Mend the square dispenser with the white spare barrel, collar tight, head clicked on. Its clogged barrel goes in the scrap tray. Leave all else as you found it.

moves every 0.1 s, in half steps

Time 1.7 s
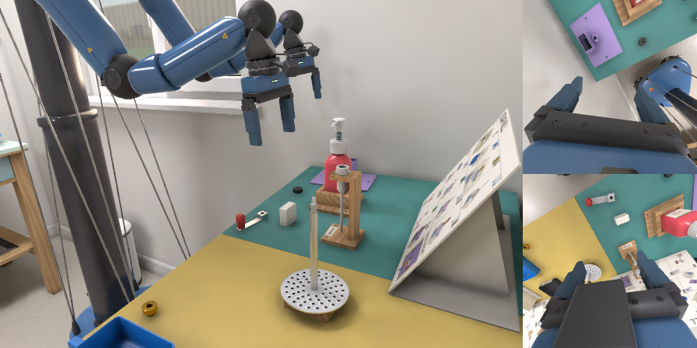C520 R505548434509600500570494571094e425513452 L532546532515599493407511465094e451516555

hold
B502498501
B507494504
B513489507
B519484510
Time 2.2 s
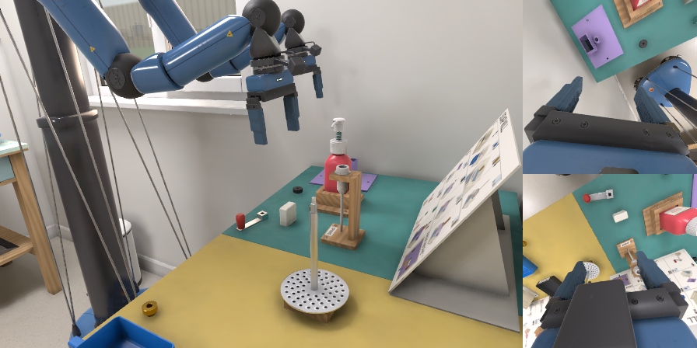C520 R508548433509600500569494572094e428513450 L534546530515599493408511463094e453516553

B523479513
B527476515
R502502496 B528475516
B528476516
B526478515
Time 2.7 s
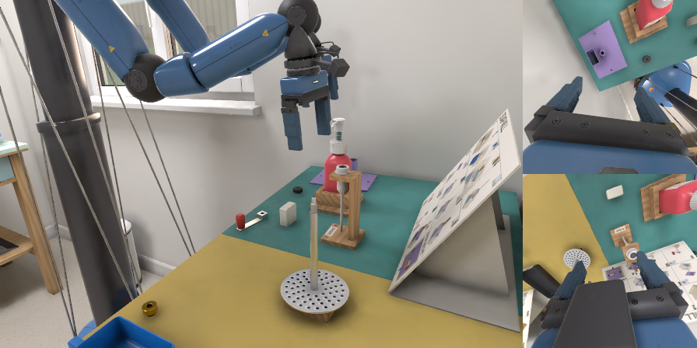C520 R525549423509600501565494576094e442513437 L545546522515599495410511458094e461516541

B523481513
B518484510
B512489507
B506495504
L494496503
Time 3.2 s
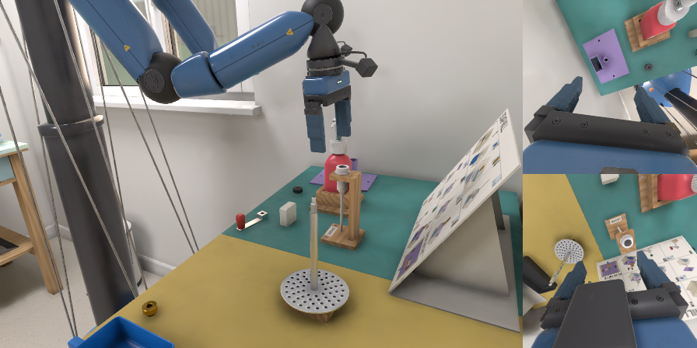C520 R533549419509600501563494578094e452513430 L550546519515599495411511455094e467516535

L494496505
hold
hold
hold
hold
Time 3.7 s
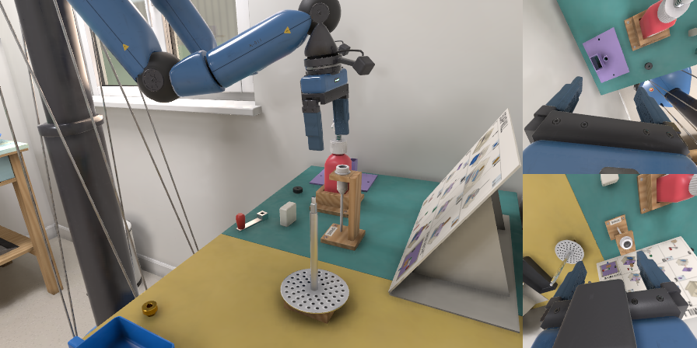C520 R533548420509600501563494578094e452513430 L550546520515599495411511455094e467516535

hold
hold
hold
R495500515499494490460 L497498497499514496470
R493506531495488480460 L499498490500530492500
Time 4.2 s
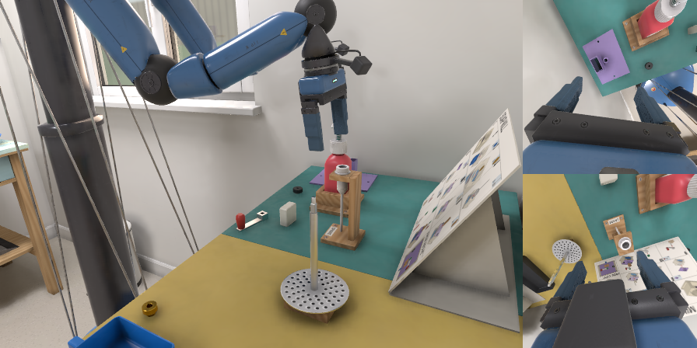C520 R532549422514599501560491580094e450515430 L550546519517598493408513462094e466516535

R489512550493480468460 L499498484504550486500
R485512570491474457500 L497496479505566479500
R475514589486468448467 L497494476509578474500
R467514604480464445500 L496494474513584472500
R461512610477462448500 L494496473516584473500
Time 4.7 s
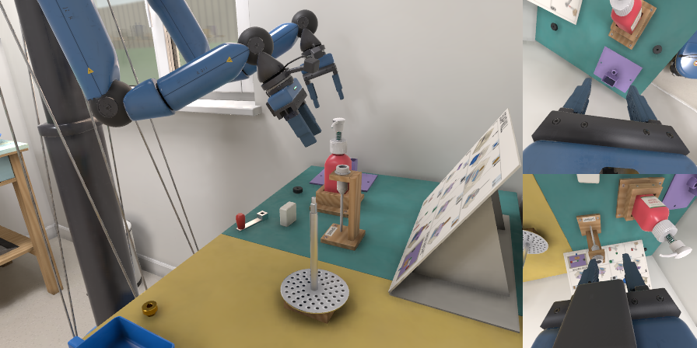C520 R526553445555584497529485595045e422526438 L549545513531594485411534530064e459520535

R458510610477462453500 L497496473519584470500
R459510598478466463500 L499496472522584470500
R464510586480472472500 L499496472524582470500
R474508564486480481500 L499496472527582470500
R482506540491486490500 L497498473530582471500
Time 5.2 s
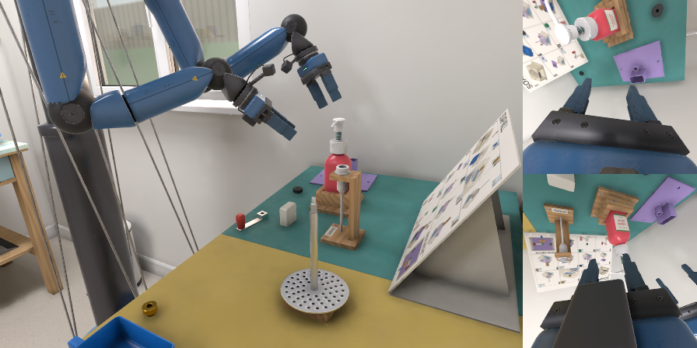C520 R518555467575566500502498600045e401528435 L548544506541588477464538585064e452522535

R490502519496492496500 L497498473534580469500
L496496471536578471500
L493496471537578472500
R500500500 L494498473538580474500
L496498471541578474500
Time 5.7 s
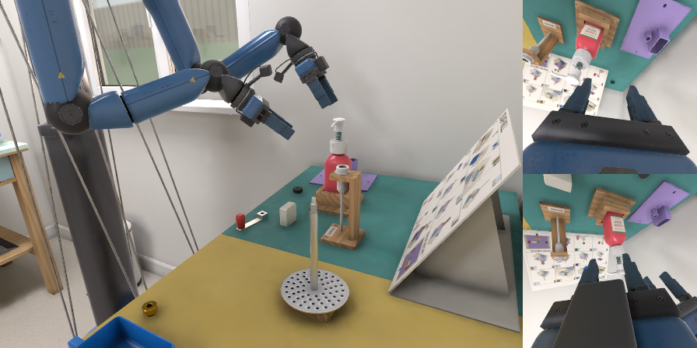C520 R516555469576564501498500600045e400528435 L547543497546585473549501587064e449523535

L496498471542578475500
L496500471542578478500
L497502473544576480500
L496502471544578480500
L495502470543578483500
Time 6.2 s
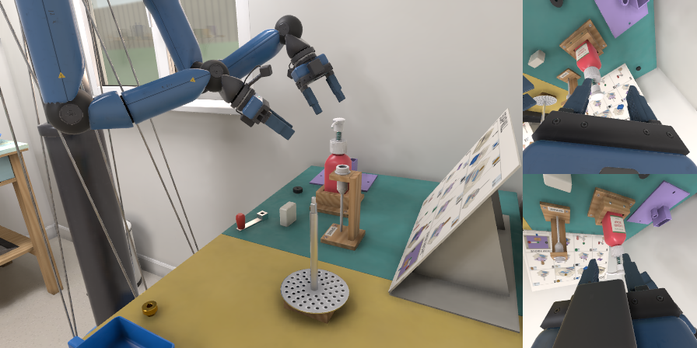C520 R516555469576565501498500600045e400528435 L546544489544586474589461524064e450523532

L496502469545578484500
L499502469545580487500
L497506470543580488500
L499504469540580491500
L497504470537574494500
